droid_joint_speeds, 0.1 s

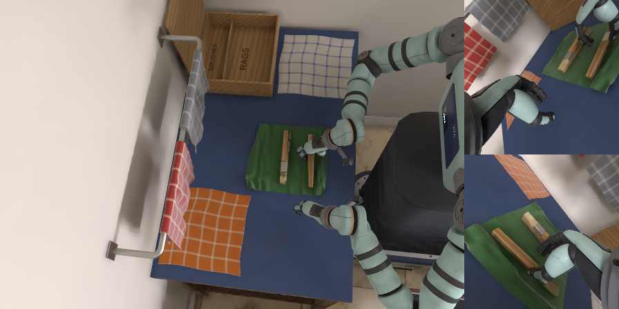R joints 46 22 -58 112 49 -117 109, 431 -6 38, 0 0 -100, 100 6 0, 34, tips 12 16 105, 18 63 105, 3 63 105. L joints 22 54 -28 131 56 -83 61, 432 197 82, 8 -4 -100, -94 34 -9, 30, tips 13 -18 104, 18 -61 105, 3 -61 105. Torso joints 236. Base. Camera 506 538 1364, 13 -37 -92, -99 -12 -9

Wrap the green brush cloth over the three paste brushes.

[-0.03, 0.02, -0.07, -0.07, -0.12, 0.16, -0.04, 0.58, 0.000, 0.000, 0.000, 0.000, 0.000, 0.000, 0.000, 0.000, 0.000, 0.00, 0.00, 0.00, 0.00, 0.00, 0.00, 0.00, 0.63, 0.000, 0.000, 0.000, 0.000, 0.000, 0.000, 0.000, 0.000, 0.000, 0.000, 0.000, 0.000, 0.00]
